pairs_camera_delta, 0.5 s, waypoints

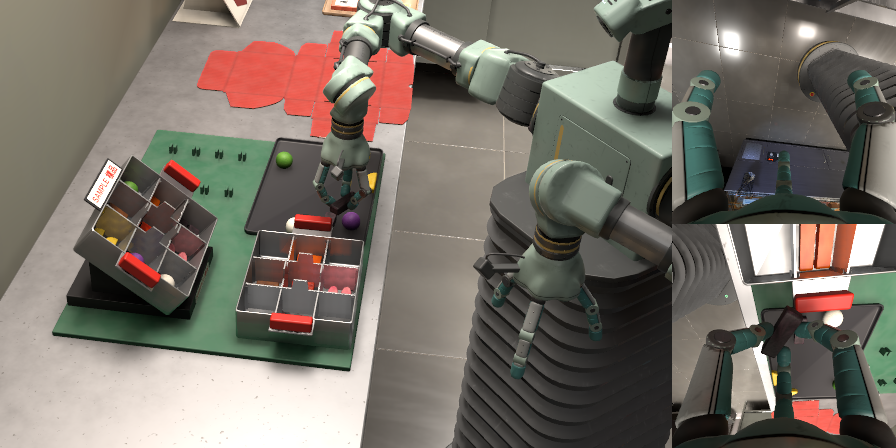R 13 -50 1972, -5 80 59, -75 -42 51, 28, tips 0 -22 146, 19 11 146, -19 11 146. L 279 151 1419, -4 81 59, -54 -51 66, 142, tips 0 82 147, 71 -41 147, -71 -41 147. Base. Camera 1259, 4 -81 -59

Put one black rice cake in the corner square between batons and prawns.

R: position x=+10 y=+59 z=-72 rotation rx=+1.2 ry=-26.6 rz=-19.5 grip=-15 thumb thumb_x=+0 thumb_y=+4 thumb_z=-2 index index_x=-2 index_y=-3 index_z=-1 middle middle_x=+1 middle_y=-2 middle_z=-1 | L: position x=+0 y=+1 z=+0 rotation rx=+0.1 ry=+0.0 rz=+0.0 | base forward=+0 left=+0 turn_left=+0.0
